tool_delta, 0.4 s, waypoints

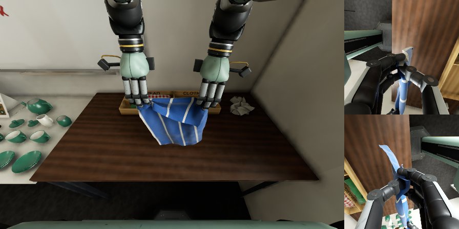R 107 253 297, -10 98 -18, -5 -19 -98, 0, tips 0 -2 143, 23 0 143, 0 14 148, -23 0 143. L -103 245 302, 1 98 -18, 0 18 98, 0, tips 0 4 142, 23 -1 143, 0 -14 148, -23 -3 144. Base. Head 0 46. Camera 615, 0 72 70, 100 0 0

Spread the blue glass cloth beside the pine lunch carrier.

R506526526495506510500t500510495i500500500m500485494r500500500 L497470515506500500499t500491495i500501500m500512495r500502499 B500500500
